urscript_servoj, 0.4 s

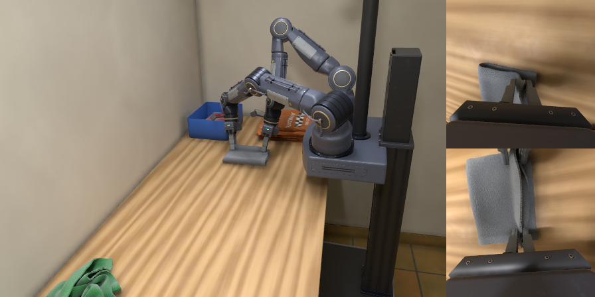R joints -4 53 2 127 -133 16 133, 378 -101 36, 20 18 -96, 5 -98 -17, 9. L joints -29 92 7 39 -34 79 51, 525 -95 34, -12 27 -96, 5 -96 -28, 22. Torso joints 574. Base. Camera -42 1522 809, 33 -85 -41, -94 -33 -5
servoj([-0.0660, 0.9247, 0.0270, 2.2102, -2.3168, 0.2723, 2.3252]) # right
rq_move(234) # right
servoj([-0.5094, 1.6021, 0.1208, 0.6808, -0.5886, 1.3719, 0.8978]) # left
rq_move(204) # left
set_torso([0.574])
set_base([0.000, 0.000, 0.0000])

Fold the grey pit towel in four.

servoj([-0.0789, 0.8748, -0.0064, 2.2262, -2.2955, 0.2284, 2.2965]) # right
rq_move(193) # right
servoj([-0.5285, 1.6070, 0.1261, 0.6376, -0.5794, 1.4124, 0.8920]) # left
rq_move(190) # left
